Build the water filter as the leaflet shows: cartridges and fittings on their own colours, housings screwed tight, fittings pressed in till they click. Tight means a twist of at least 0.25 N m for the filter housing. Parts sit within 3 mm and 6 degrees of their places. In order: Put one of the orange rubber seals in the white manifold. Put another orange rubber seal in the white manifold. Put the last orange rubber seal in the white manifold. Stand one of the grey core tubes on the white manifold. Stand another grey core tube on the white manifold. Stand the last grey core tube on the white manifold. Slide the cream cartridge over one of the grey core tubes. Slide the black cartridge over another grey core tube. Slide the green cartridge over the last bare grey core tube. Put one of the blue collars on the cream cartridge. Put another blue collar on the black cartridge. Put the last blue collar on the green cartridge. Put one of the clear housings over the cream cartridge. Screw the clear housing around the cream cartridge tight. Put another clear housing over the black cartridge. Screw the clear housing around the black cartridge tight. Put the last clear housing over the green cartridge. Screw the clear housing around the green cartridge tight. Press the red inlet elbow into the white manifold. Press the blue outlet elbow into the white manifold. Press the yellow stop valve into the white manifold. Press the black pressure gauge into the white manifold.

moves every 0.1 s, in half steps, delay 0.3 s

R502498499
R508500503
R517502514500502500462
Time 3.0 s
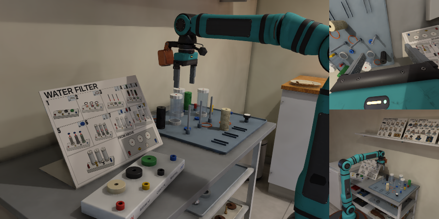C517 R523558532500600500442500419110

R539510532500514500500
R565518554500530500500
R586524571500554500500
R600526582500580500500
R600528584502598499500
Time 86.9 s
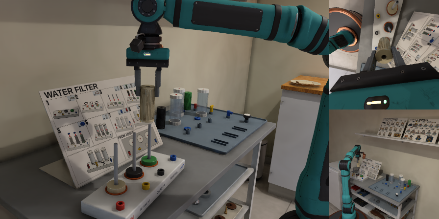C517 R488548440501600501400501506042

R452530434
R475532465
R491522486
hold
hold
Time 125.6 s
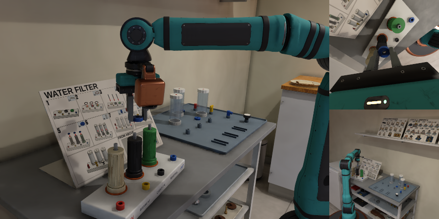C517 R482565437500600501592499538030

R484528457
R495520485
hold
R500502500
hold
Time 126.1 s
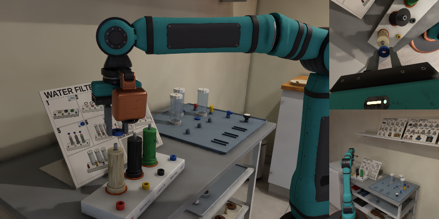C517 R473567414500600501591499541030

hold
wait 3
R505496502
R506496504
hold
hold
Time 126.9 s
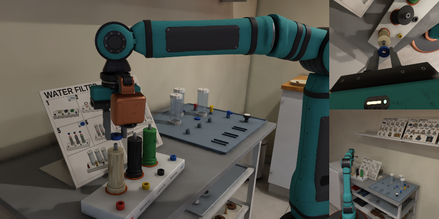C517 R472568414500600500591500541030

hold
R500504504
R500510509
R499516516
R499516516
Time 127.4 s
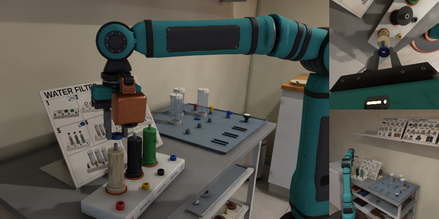C517 R473568414500600500591500541030

R499516512
R501516506
R501518502
R503520501
R503520501
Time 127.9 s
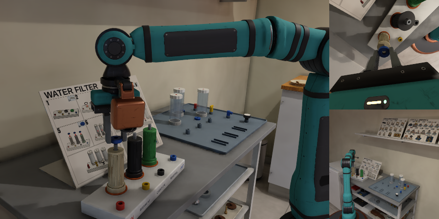C517 R472572417500600500591500541030

R503516501
R503508501
hold
hold
hold
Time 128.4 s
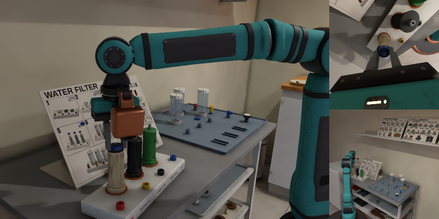C517 R472577417500600500591500541030

R503498501500500500516
hold
hold
hold
R502490499
R502476499
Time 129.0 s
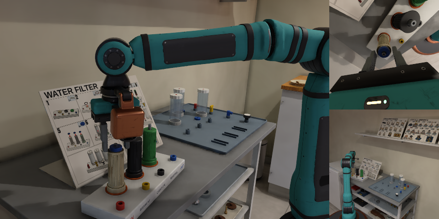C517 R472577417500600500591500541046

R504454505
R508432516
R516420543500504500500
R526424580500510500500
R536438616500522500500
R544454638501534502500
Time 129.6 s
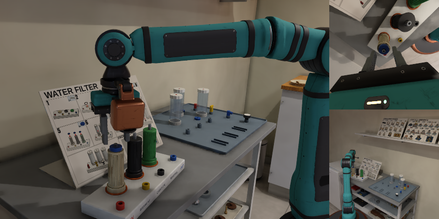C517 R472571418500600500591500541046

R546468646503548501500
R547482650504560500500
R546490653504572500500
R547494654504584500500
R547496654506592499500
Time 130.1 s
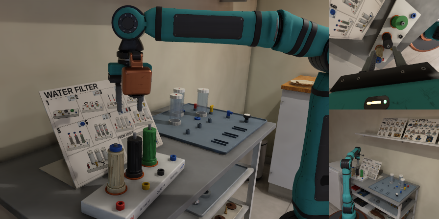C517 R479558443500600500597500523046

R549498654505600497500
R547498650505606497500
R548498645505610497500
R544498638505610496500
R544498634505610496500
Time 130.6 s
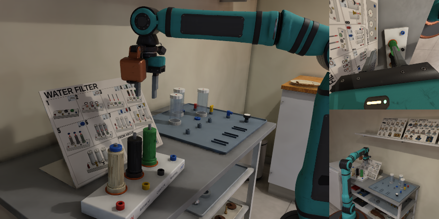C517 R489557477501600502591500459046

R543498630504610494500
R543498626504610494500
R540498625502610495500
R537498624502610495500
R538498621502610495500
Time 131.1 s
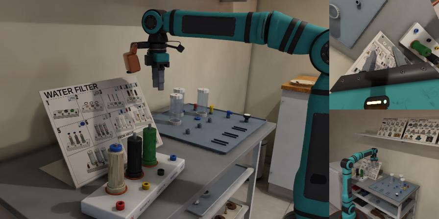C517 R498556509505600501528499404046

R537500622500610496500
R537498624500610496500
R538498626498608496500
R536498626498608496500
R538500630497610497500
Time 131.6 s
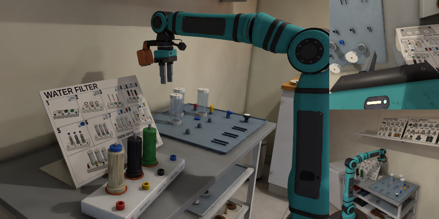C517 R506556537507600494444499417046

R538498634497610497500
R540498643497610497500
R539500647497606499500
R540502649498600501500
R542508648498592501500
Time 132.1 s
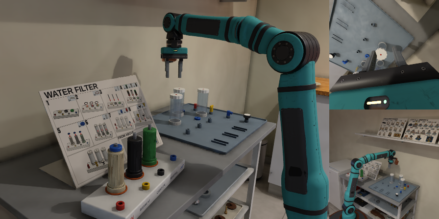C517 R514556566501599487401500488046

R542514648498584501500
R541530646498574501500
R539550641500562500500
R533578619500550500500
R524606590501536502500
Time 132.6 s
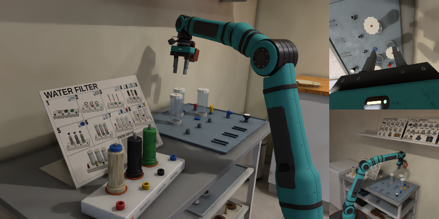C517 R523557601490599487421500561046

R516624554501524502500
R509626524
R503608505
R499576498502500499500
R500542496
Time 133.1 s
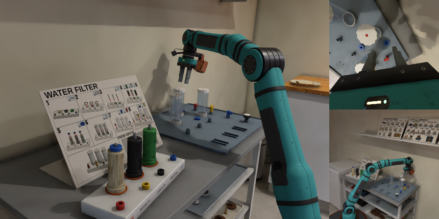C517 R530576626485598490449501586046

R500518496
hold
hold
hold
hold
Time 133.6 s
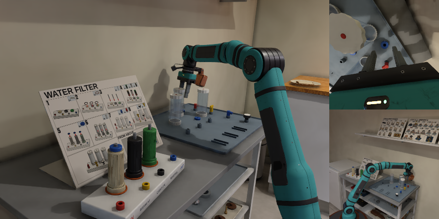C517 R530593627485598491451500587046

hold
R500496496
R497496495
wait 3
R501504497
R501514497
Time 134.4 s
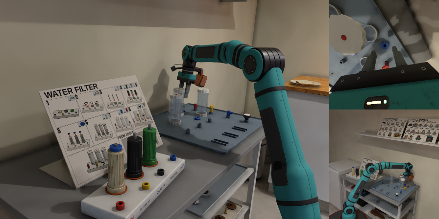C517 R530593627485599491451500587046

R503534497
R504552498
R504568498
R504572498
R501562497
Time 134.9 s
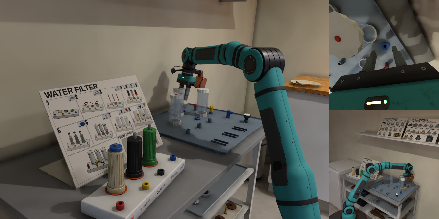C517 R530597627485598491451500587046

R501546497
R500528496
R501516497
hold
hold
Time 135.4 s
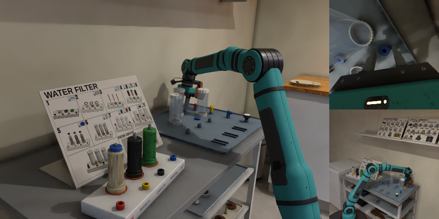C517 R530612627485598491451500587046

hold
R499496498500500500482
hold
hold
hold
R501492497
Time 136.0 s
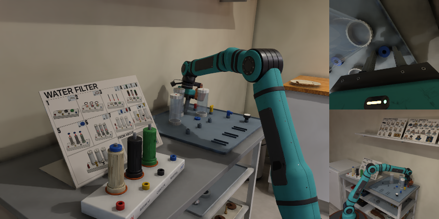C517 R530614627485598491451500587042

R501484497
R501468497
R501452497
R501448497
R501456497
R501474497
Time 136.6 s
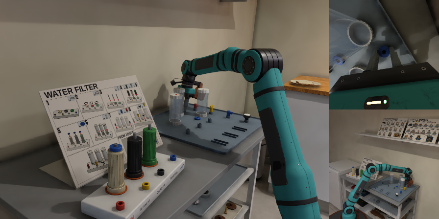C517 R530612627485598491451500587031

R499486498
hold
hold
hold
R501482497
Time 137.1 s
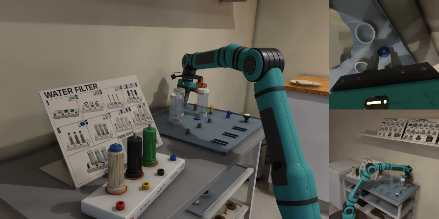C517 R530604627485598491451500587031

R501464497
R501432497
R501404497
R499374494
R496360482
R486378445
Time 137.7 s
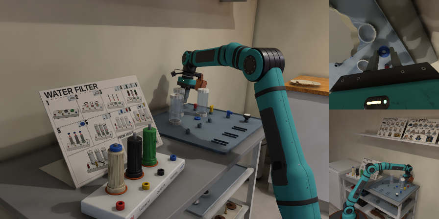C517 R530598627485598491451500587031

R475408404500498500500
R465446368500496500500
R462470352500494500500
R461486348500490500500
R461492348500488500500
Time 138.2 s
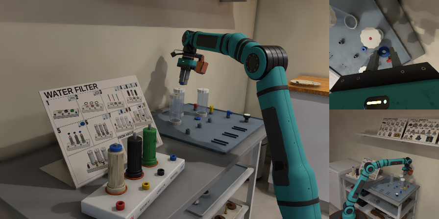C517 R528572619485599491451500587031

R462492350498486501500
R462492350498486501500
R462492350498484501500
R461492348500482500500
R462492348500480500500
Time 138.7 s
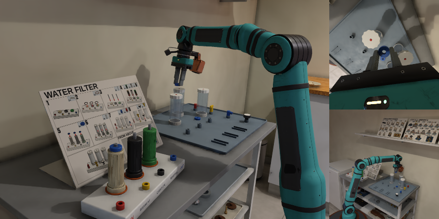C517 R520569585486599491444500583031

R462492348500480500500
R461492348498480501500
R461492348498480501500
R461492348498478501500
R461492348498478501500
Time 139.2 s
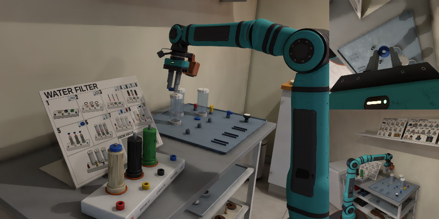C517 R511567551488599489433500574031

R460494351498478501500
R460494351498480501500
R462492350498480501500
R461492348498482501500
R461492348498482501500
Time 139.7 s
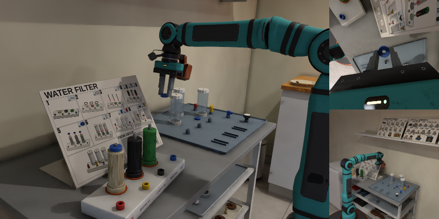C517 R503567517490599487422500563031

R461492348498484501500
R462492350498486501500
R462492350498488501500
R460492351498490501500
R460494351496490502500
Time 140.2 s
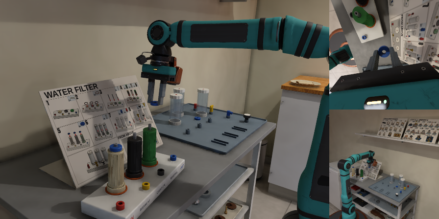C517 R494566483492599486414500551031

R463500363
R469506380
R478512415498498501500
R486514447
R494510477
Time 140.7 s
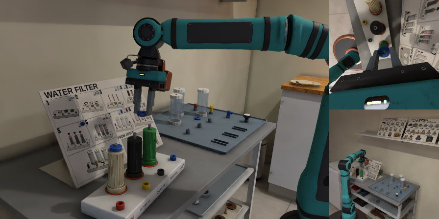C517 R485565450493599485410500544031

hold
hold
hold
hold
hold
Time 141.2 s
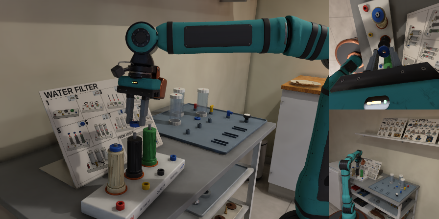C517 R482568438493599484410501543031

R503498503
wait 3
R502504499
R500512496
R499518494
R498520492
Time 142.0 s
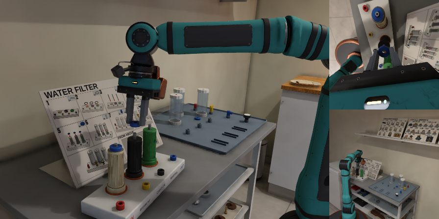C517 R482568438493599484410501543031

R500520496
R501518497
R502518499
R504518500
R504518500
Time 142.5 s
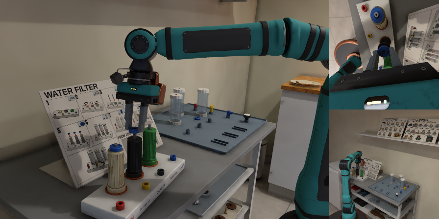C517 R482573437493599484410501543031

R503516501
hold
hold
hold
R504494498
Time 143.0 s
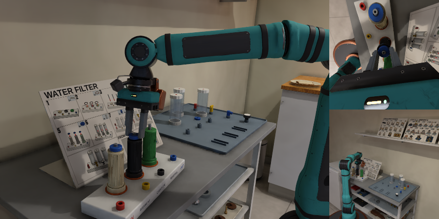C517 R482577437493599484410501543031

R502486499
R502472499
R503462501
R503458501
R504464500
R505476506
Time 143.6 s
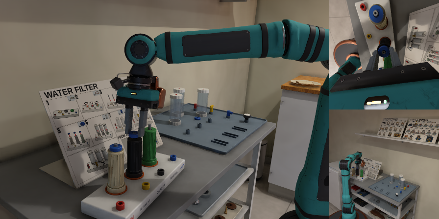C517 R482574437493599484410501543031

R510488511
R510496511
hold
hold
hold
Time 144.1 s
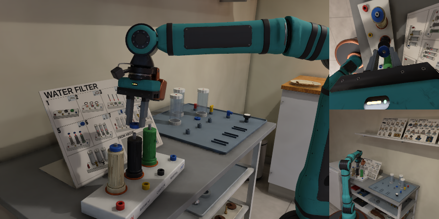C517 R482569438493599484410501543031

R501504497
R497510495
R497514493
R497516493
R499516494
R501516497
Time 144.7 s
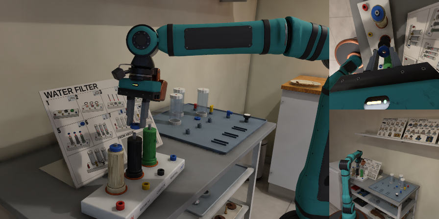C517 R482570438493599484410501543031

R504516498
R504520500
R503520501
R503516501
hold
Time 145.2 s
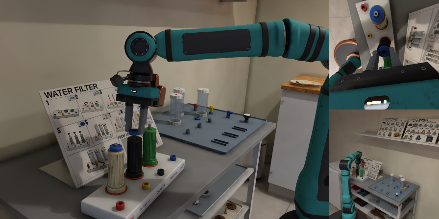C517 R482574437493599484410501543031

hold
R502500499500500500514
hold
hold
hold
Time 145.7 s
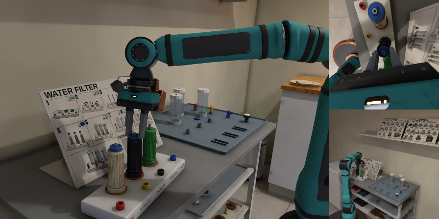C517 R482577437493599484410500543031

R503496501
R503484501
R503472503
R510458517
R520454539501502502504
R536464574500506500500
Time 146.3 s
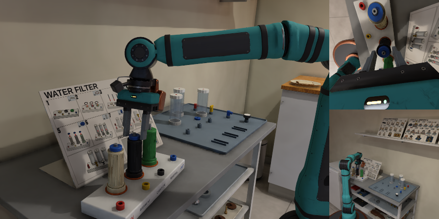C517 R482577437493599484410501543045

R550478603498512501500
R558494625496522502497
R562502634495532504500
R561504637495542504500
R561504637495550504500
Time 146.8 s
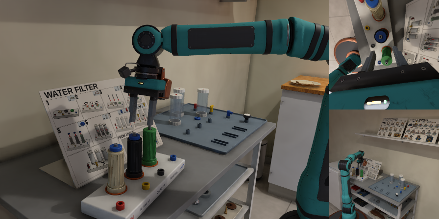C517 R487569448492598484411500546049

R560506640494558507500
R560506640495564509500
R560504640495570509500
R558506640495574509500
R559506642496578511500
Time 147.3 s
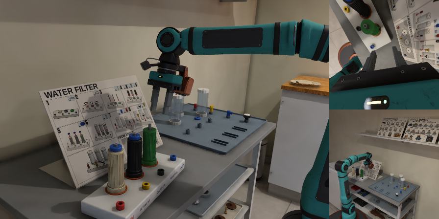C517 R500570479483597483431501572046

R560506644499580512500
R562504643501582513500
R561504646504580514500
R563504645504578514500
R564504647506576513500
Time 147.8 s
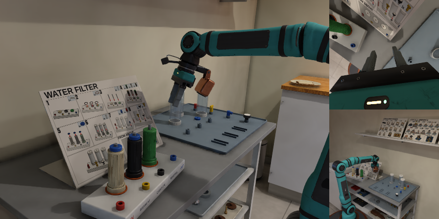C517 R512572511468594493481501598046

R564504647505572511500
R565504646507568510500
R565504646508562507500
R566504643507556506500
R566506642506546504500
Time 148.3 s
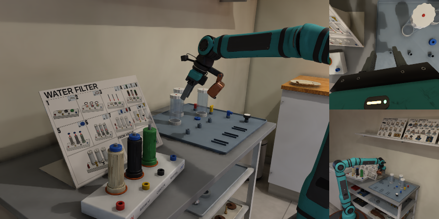C517 R526573545460590516540501592046

R566512642506536504500
R562528634505524502500
R556548622505516502500
R540574585
R524588546
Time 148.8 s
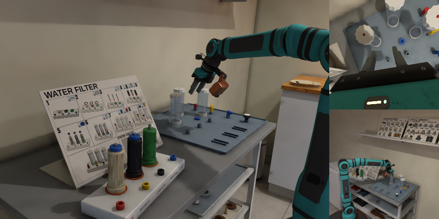C517 R540575577466588534572501569046

R509578514
R503554501
R501528497
hold
hold
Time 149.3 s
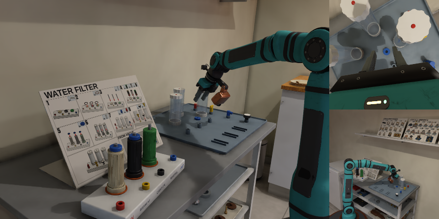C517 R548590595468587538577501564046

hold
hold
hold
R498496496
R497496495
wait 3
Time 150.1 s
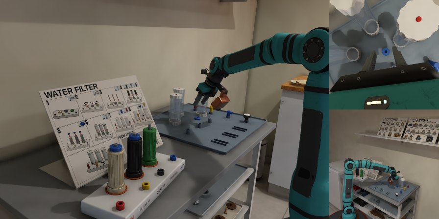C517 R548594595468587538577500564046

R501510497
R501524497
R501550497
R502568499
R501574497
